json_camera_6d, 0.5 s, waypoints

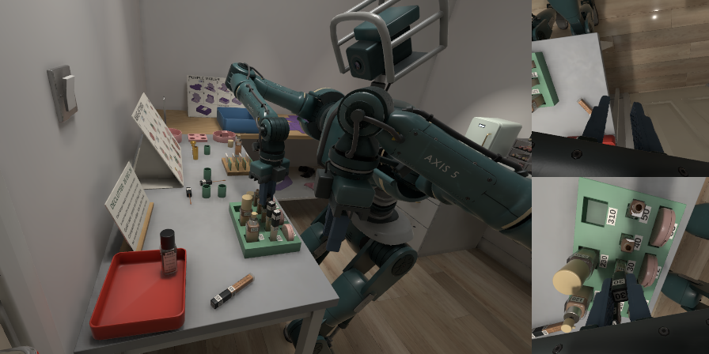R 1 64 783, -10 90 43, 73 -23 65, 17. L 110 99 449, -11 89 44, -5 43 -90, 28. Base. Camera 1305, 11 -90 -43
{"right": {"position": [0.001, 0.064, 0.783], "rotation": [-0.678, -0.383, 0.628, 0.728, -0.228, 0.647], "gripper": 0.017}, "left": {"position": [0.110, 0.099, 0.449], "rotation": [0.993, 0.122, 0.000, -0.053, 0.433, -0.900], "gripper": 0.028}, "base": [0.000, 0.000, 0.000]}

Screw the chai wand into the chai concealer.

{"right": {"position": [0.001, 0.064, 0.783], "rotation": [0.294, -0.391, 0.872, 0.951, 0.214, -0.225], "gripper": 0.012}, "left": {"position": [0.110, 0.099, 0.449], "rotation": [0.992, 0.125, 0.000, -0.055, 0.434, -0.899], "gripper": 0.028}, "base": [0.000, 0.000, 0.000]}
